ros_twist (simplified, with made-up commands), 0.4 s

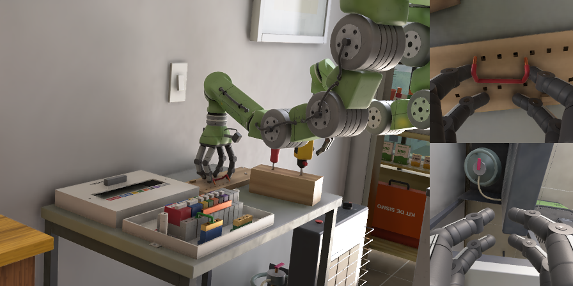R 439 -373 922, 0 0 -100, -98 -18 0, 14, tips 19 -15 146, 18 15 147, -18 15 147, -18 -16 147. L 559 20 873, -5 1 -100, 15 99 0, 58, tips 18 36 146, 18 -38 146, -18 -22 144, -18 22 144. Base. Camera -371 1343 1313, 57 -80 -21, -80 -59 8

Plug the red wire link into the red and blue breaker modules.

right_twist: {linear: {x: 0.000, y: 0.000, z: 0.000}, angular: {x: 0.00, y: 0.00, z: 0.00}}
right_gripper: {position: 0.014}
right_thumb: {thumb_x: 0.000, thumb_y: 0.000, thumb_z: 0.000}
right_index: {index_x: 0.000, index_y: 0.000, index_z: 0.000}
right_middle: {middle_x: 0.000, middle_y: 0.000, middle_z: 0.000}
right_ring: {ring_x: 0.000, ring_y: 0.000, ring_z: 0.000}
left_twist: {linear: {x: 0.007, y: 0.022, z: 0.037}, angular: {x: -0.02, y: -0.25, z: 0.05}}
left_gripper: {position: 0.044}
left_thumb: {thumb_x: 0.000, thumb_y: 0.000, thumb_z: 0.000}
left_index: {index_x: 0.000, index_y: 0.000, index_z: 0.000}
left_middle: {middle_x: 0.000, middle_y: 0.000, middle_z: 0.000}
left_ring: {ring_x: 0.000, ring_y: 0.000, ring_z: 0.000}
cmd_vel: {linear: {x: 0.000, y: 0.000}, angular: {z: 0.000}}
